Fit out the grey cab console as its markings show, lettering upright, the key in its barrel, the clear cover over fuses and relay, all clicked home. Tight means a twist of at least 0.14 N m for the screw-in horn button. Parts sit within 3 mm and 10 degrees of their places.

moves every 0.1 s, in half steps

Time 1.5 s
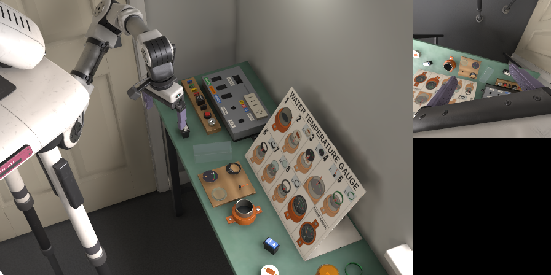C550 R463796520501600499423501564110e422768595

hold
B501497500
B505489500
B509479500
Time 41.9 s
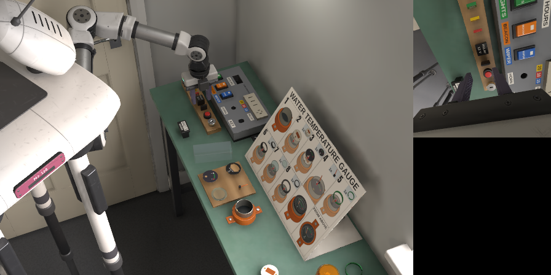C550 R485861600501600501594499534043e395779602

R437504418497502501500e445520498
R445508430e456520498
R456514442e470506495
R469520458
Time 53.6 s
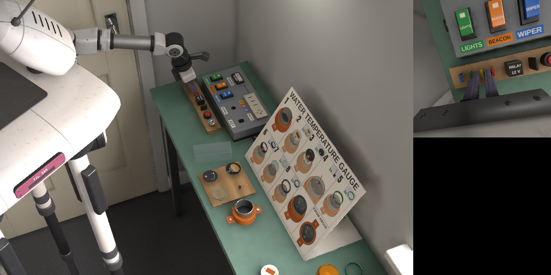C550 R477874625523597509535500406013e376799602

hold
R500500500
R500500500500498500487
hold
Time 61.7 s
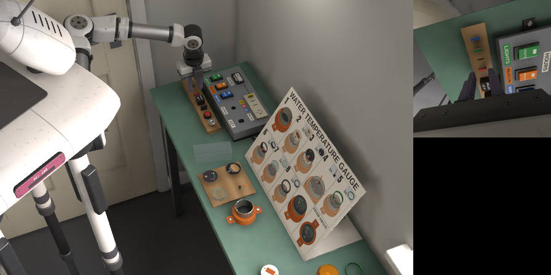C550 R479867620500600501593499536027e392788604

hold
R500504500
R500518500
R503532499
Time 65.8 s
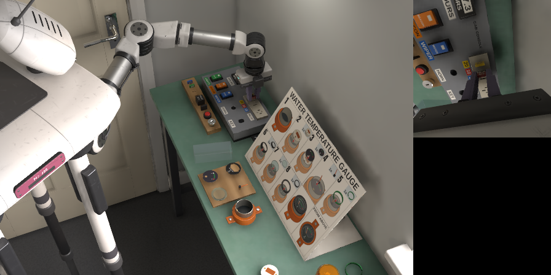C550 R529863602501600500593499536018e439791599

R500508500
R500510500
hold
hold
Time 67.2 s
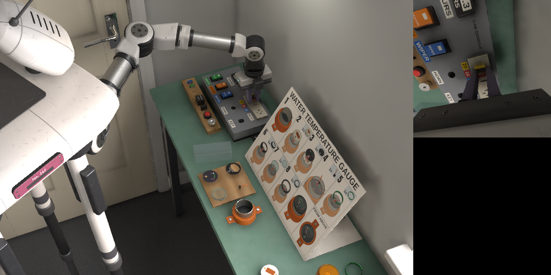C550 R529865602501600500593499536018e439793599

R500504500499500502510
R500500500499500502509
hold
hold
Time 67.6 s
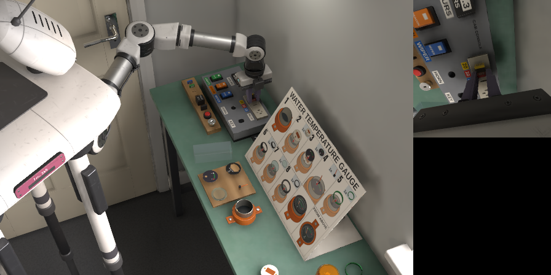C550 R529865602500600500593500536022e439792599

hold
hold
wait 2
R495480502
R486462510
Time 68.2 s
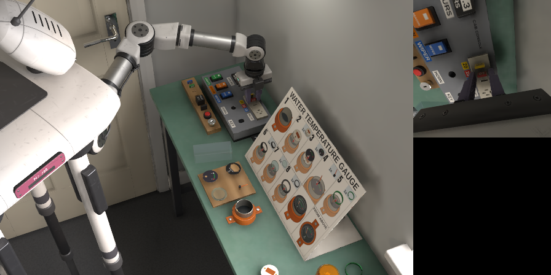C550 R529864602500600500593500536027e439792599

R461464524
R436482540e435492520
R419498550
R411506554
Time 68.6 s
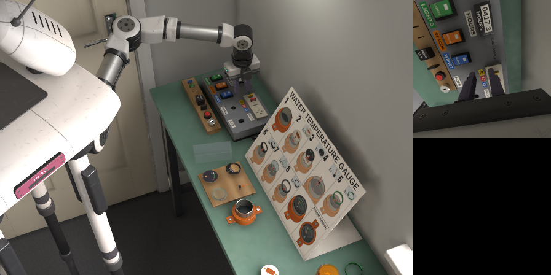C550 R517859609500600500593500536027e427789603

R410508556
R410510556
R410510556500502500500
R411512554
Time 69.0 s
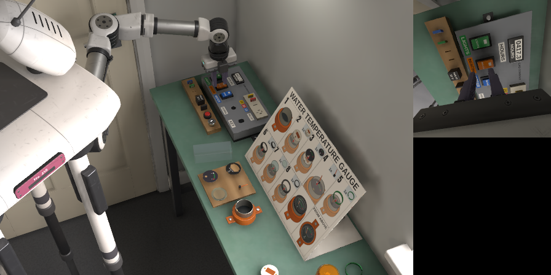C550 R498861621501600500594499535027e410788605

R414514553
R419516550
R430518544
R441518537
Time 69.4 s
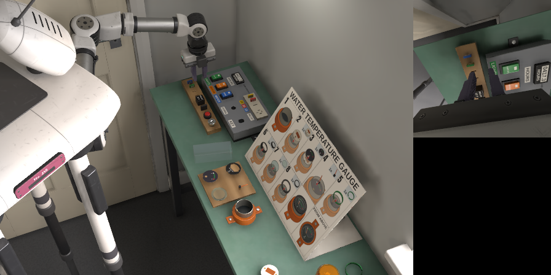C550 R481864631501600500594499535027e396789605

R455516528
R466512521
R480506512
R494502504
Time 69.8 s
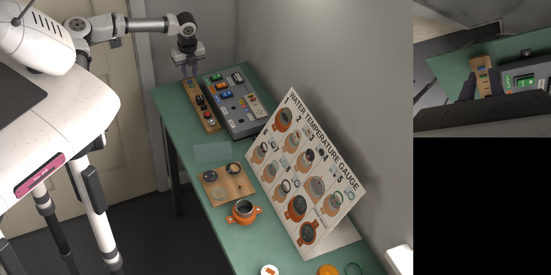C550 R474867636501600500594499535027e390791604

hold
hold
R500508500
R500514500
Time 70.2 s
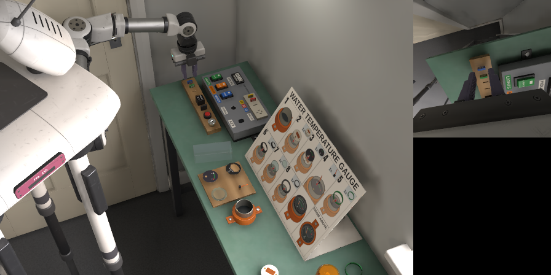C550 R474867636500600500594500535027e390791605

R500520500
R500518500
R500518500
R500518500
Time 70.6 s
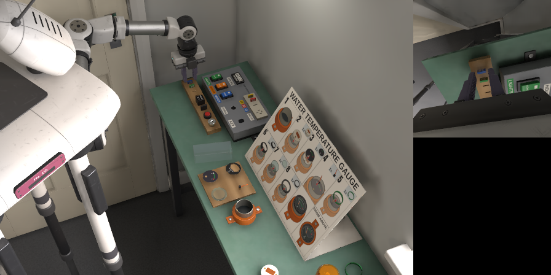C550 R474871636500600500594500535027e391793605

R500520500
R500518500
hold
hold
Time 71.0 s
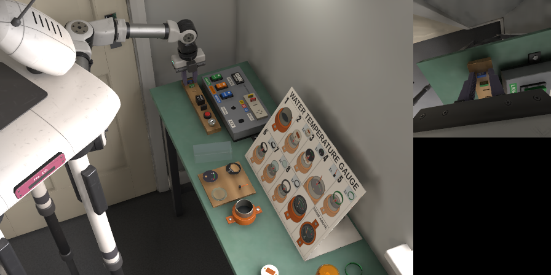C550 R474875636500600500594500535027e391794605

R500500500500500500473
hold
hold
hold
hold
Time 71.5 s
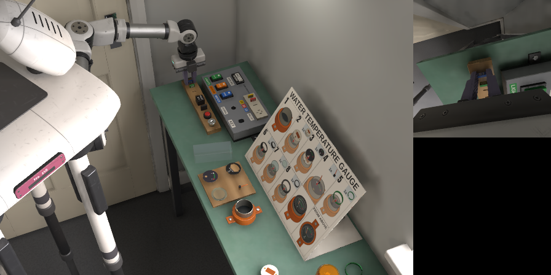C550 R474875636500600500594500535018e391794605

hold
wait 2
R500484500
R500468500
R500462500
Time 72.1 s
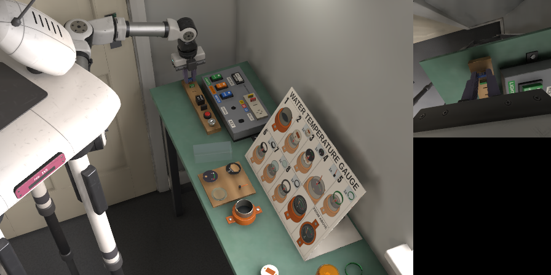C550 R474871636500600500594500535018e390793605

R500468500
R500482500
hold
hold
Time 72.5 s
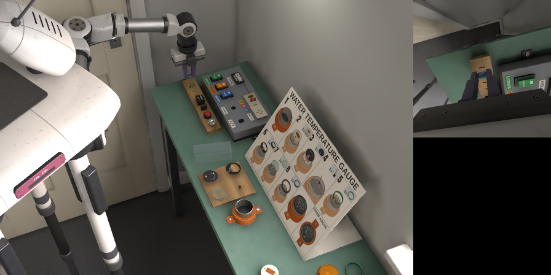C550 R474867636500600500594500535018e390791604

R518492487
R538484474
R560476461
R572474452
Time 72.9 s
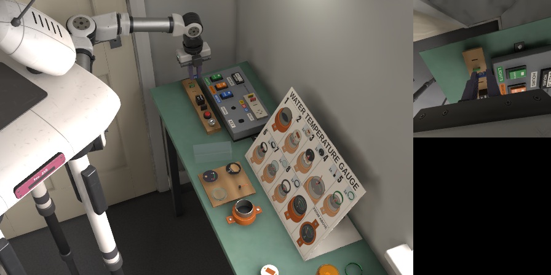C550 R481864631500600500594500535018e395789605

R581474445
R584476442
R587482439e575498499
R589486440e579502496
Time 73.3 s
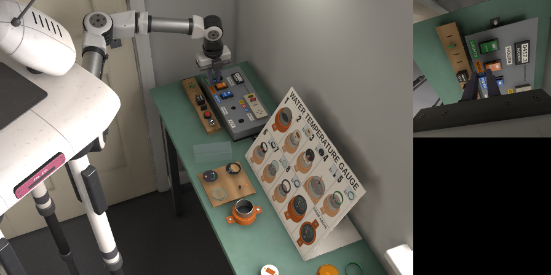C550 R498859619500600500594500535018e410787605

R591490441e580504492
R589490440
R587492439
R583494444
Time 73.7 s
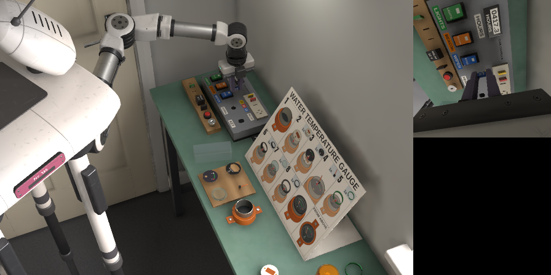C550 R517857607500600500594500535018e427787602

R572502451500498500500
R561512459
R540522473
R522526487501500498500
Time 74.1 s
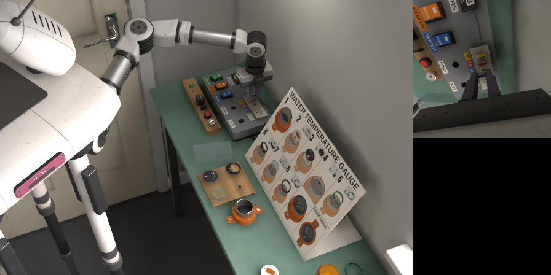C550 R529859598500600500593500536018e440789598

R508520497
hold
hold
hold
R500504500
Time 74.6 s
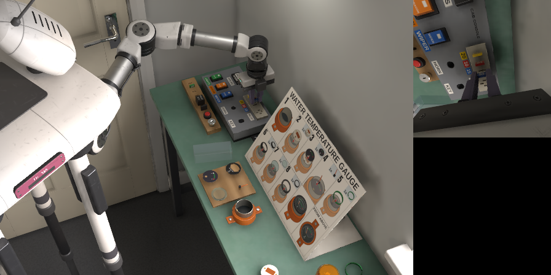C550 R531862597501600500593499536018e441791598

R500508500
R500510500
R500508500
R500508500
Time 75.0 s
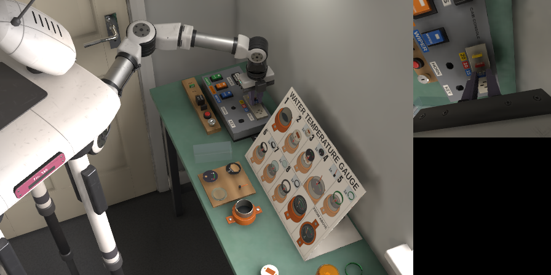C550 R531864597501600500593499536018e441791598

R500508500
hold
R500506500
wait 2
R500512500
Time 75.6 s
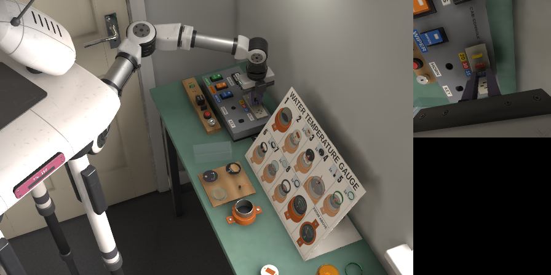C550 R531864597501600500593499536018e441792598

R500518500
R500522500
R500528500
R500532500
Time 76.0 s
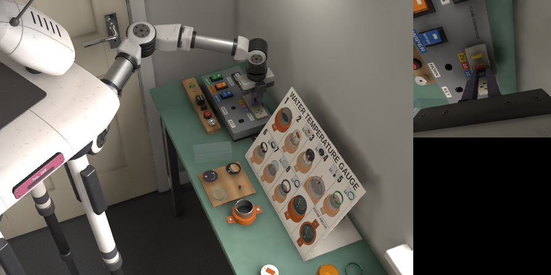C550 R531865597501600500593499536018e441792598

R500536500
hold
R500532500
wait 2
R500516500
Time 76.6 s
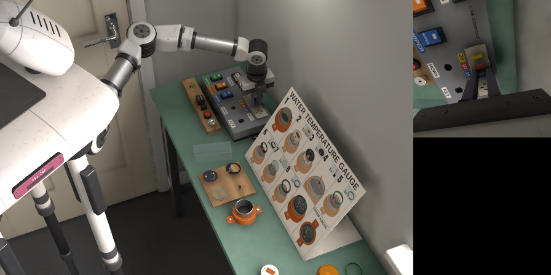C550 R531866597501600501593499536018e441793598

R500504500497500501510
R500500500497500501509
hold
hold
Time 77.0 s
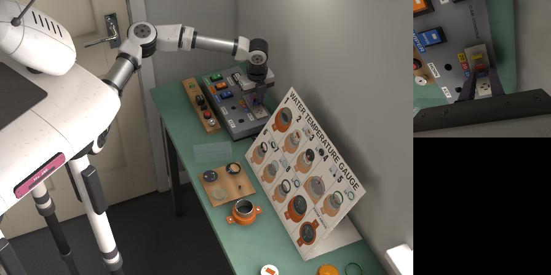C550 R531865597500600500593500536027e441793598

hold
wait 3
R496480500
R486462503
R460462510
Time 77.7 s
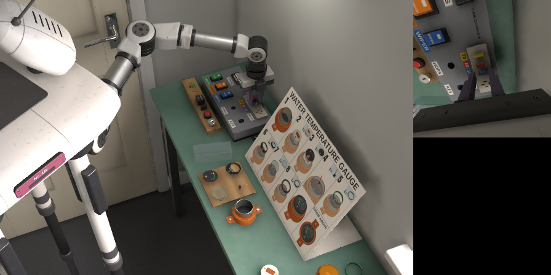C550 R530862598501600499593500536027e440790599

R431478519500500500508
R411492526
R404498527500502500500
R402502527
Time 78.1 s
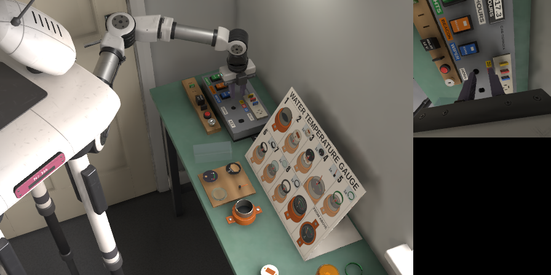C550 R513859602501600500593499536032e423786603

R402506527
R405506526
R412506524e416498502
R423508522e425502499
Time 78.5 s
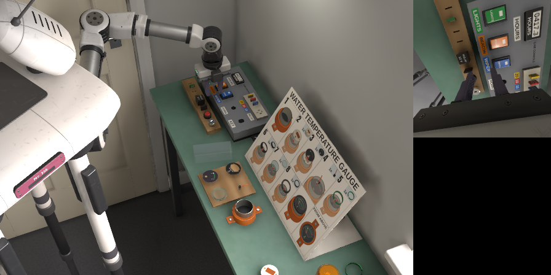C550 R493860608501600500594499535035e404784604

R438516517e445506498
R457522511e462506498
R474524507e478510500
R488516504
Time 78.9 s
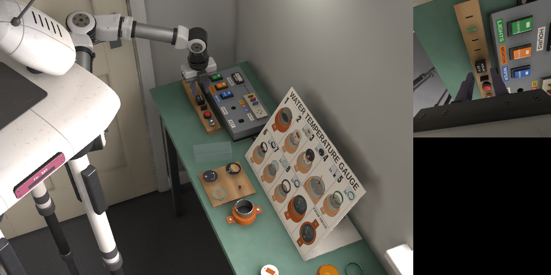C550 R483863610501600500594499535035e394786604

hold
hold
hold
R503512499
R503526499502500501500
